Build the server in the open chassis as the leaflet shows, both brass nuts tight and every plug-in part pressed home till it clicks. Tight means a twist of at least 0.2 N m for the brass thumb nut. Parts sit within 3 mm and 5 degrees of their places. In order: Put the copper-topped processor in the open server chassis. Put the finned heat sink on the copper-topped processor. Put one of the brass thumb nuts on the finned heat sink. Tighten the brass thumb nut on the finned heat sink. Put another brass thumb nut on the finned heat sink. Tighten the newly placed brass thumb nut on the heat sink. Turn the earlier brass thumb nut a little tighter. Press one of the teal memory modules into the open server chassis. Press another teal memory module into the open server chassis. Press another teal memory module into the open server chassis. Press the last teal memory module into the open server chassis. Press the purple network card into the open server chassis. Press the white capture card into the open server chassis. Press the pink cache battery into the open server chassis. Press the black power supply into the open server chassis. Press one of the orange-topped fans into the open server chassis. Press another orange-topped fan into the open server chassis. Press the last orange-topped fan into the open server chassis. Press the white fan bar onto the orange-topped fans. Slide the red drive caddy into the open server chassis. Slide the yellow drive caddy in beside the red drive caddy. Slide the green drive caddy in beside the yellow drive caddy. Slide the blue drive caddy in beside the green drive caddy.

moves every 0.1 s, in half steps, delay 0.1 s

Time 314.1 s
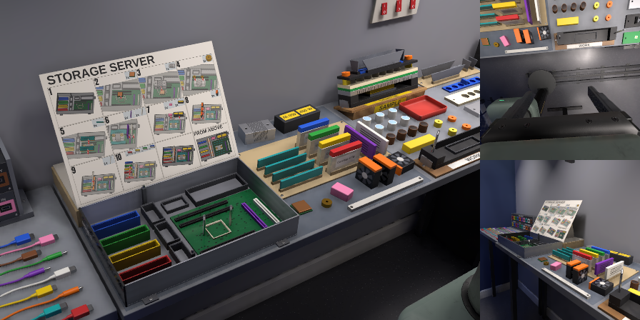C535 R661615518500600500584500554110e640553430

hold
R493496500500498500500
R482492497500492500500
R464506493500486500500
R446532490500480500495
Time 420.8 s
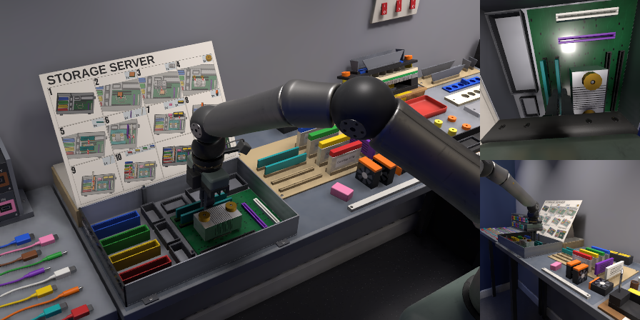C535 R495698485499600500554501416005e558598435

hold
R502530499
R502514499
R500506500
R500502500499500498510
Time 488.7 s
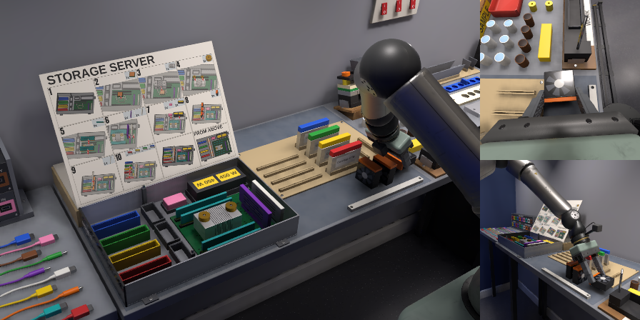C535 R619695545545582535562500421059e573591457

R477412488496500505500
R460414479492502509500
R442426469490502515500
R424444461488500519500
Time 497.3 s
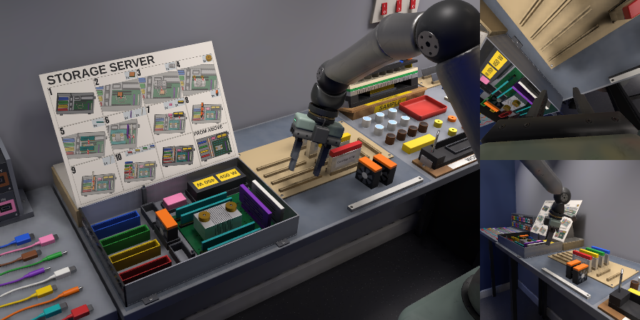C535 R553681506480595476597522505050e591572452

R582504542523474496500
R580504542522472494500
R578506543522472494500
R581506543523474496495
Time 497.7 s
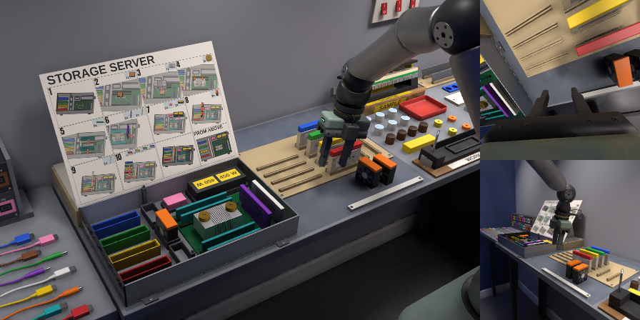C535 R571682515487599489594516529044e597569453

R580504542523474496500
R577504541522472494497e523492503
R569502539520474495500
R560504532517480497500
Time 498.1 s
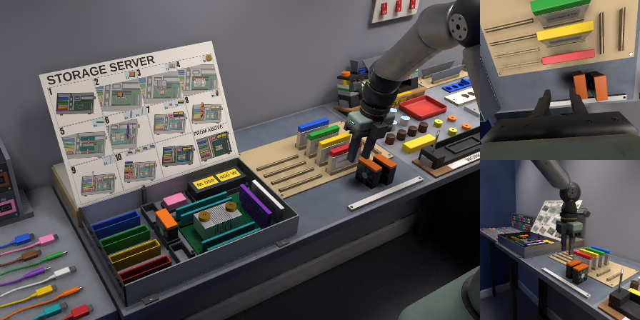C535 R589683525491600504586506550036e604567454

R543512522512486497500
R524518514508492498500
R508512507
R504504502500500500497
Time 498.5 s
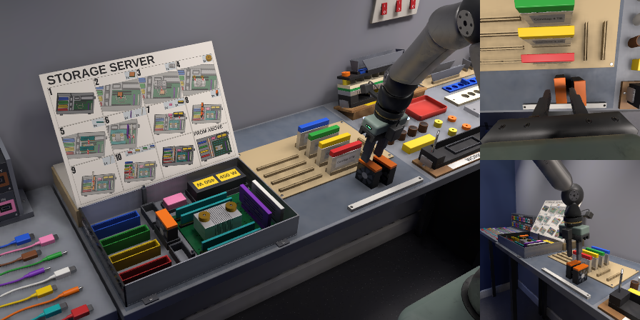C535 R597686529492599511581500558036e608566456

hold
hold
hold
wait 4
R499518498
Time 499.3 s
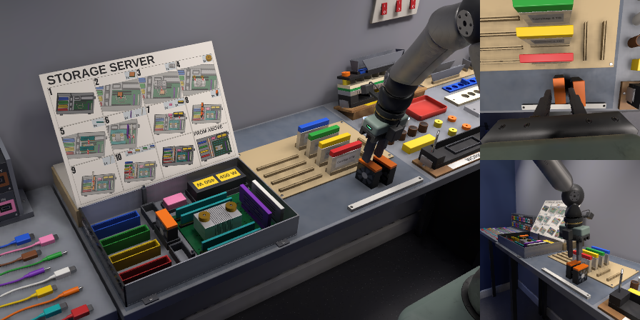C535 R597686529492599511581501558033e608566456

R499536498
R498540501
R500530500
R502518499
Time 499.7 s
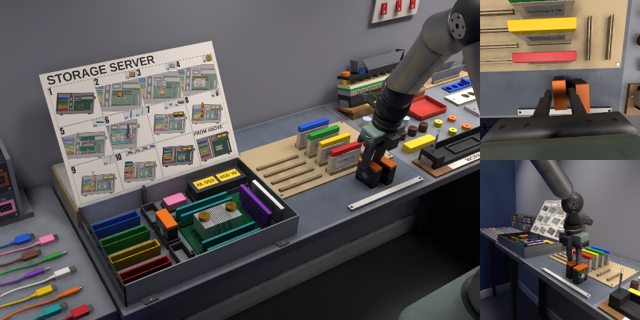C535 R597693529492599511581501558033e606569460

hold
hold
R500500500502500499467
hold
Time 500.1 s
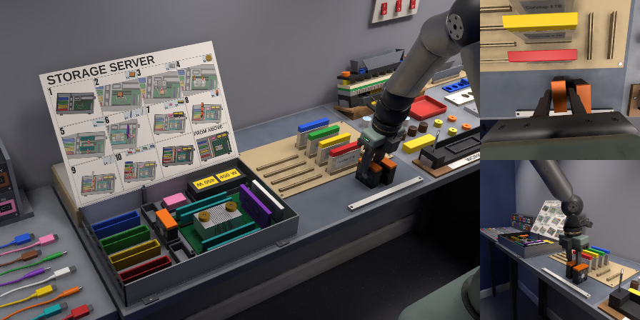C535 R597694529492599511581500558031e606570461

hold
hold
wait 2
R497478499
R494456497
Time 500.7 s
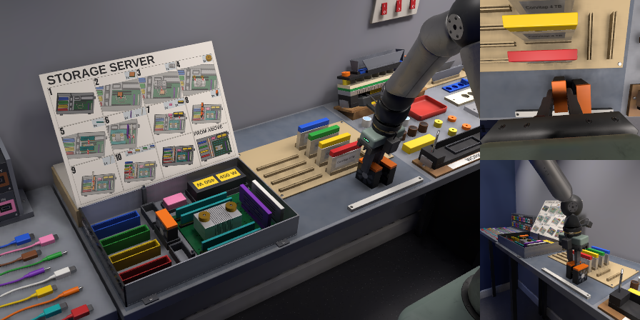C535 R597694529492599512581500558024e606570461

R480442489
R458442480
R434456466500502500500
R415472457
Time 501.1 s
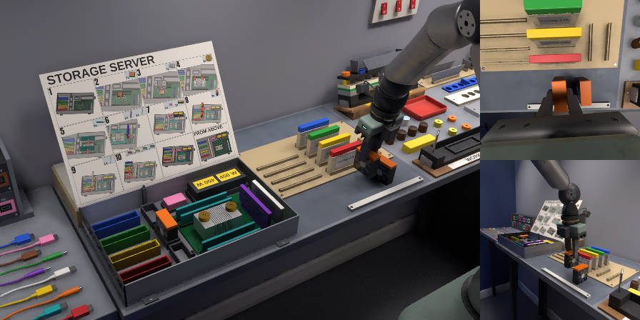C535 R592683526492599512581500558024e607565453

R408482454e467496459
R408488454e466500465
R407490455498502501500
R407488455
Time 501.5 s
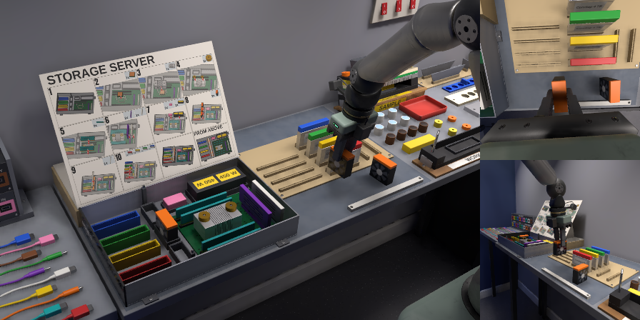C535 R572678516492599512582500557024e601563443

R407486455
R405486456500500500500
R404488458
R403490461500502500500
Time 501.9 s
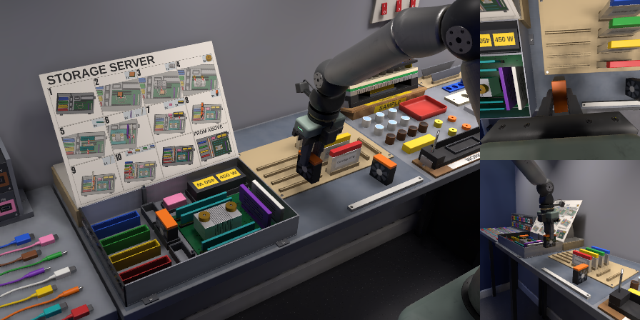C535 R551675506492599511582500557024e594565437

R404488466
R404488466e456524479
R403488468e454528480
R400486470
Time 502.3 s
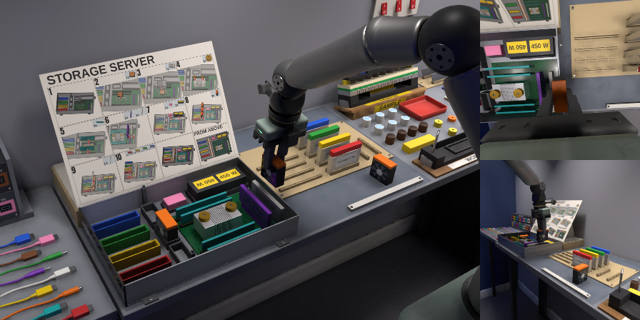C535 R529673498493599511583500556024e585569432

R399486473501502502500
R401488477
R399488478
R398488480
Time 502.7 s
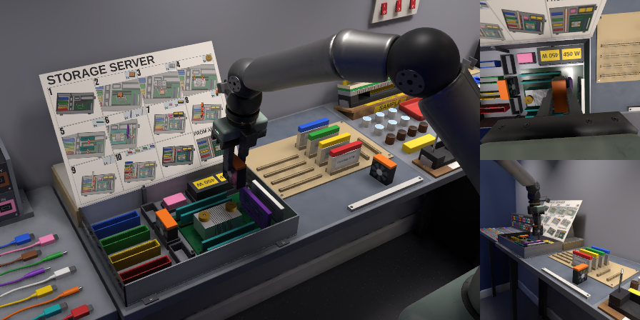C535 R507670492492599512583500555024e574577430

R398488480500502500500
R398490480
R401498481
R408510484499500503500
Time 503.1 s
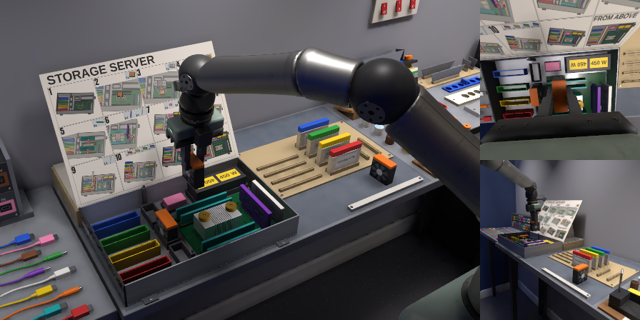C535 R484667487493599512584499554024e562591432

R424528489
R444542491
R464552493
R477558497
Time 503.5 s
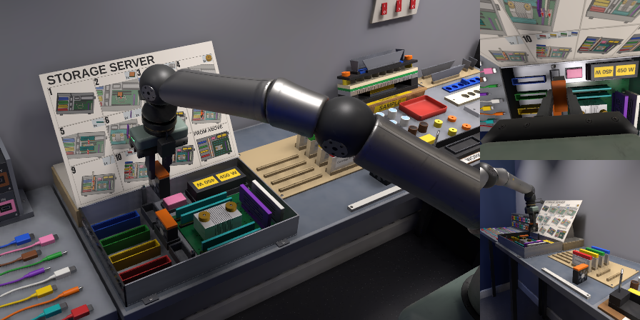C535 R467673484493599511584500554024e552610437

R488554500
R496542500
R500520500
hold
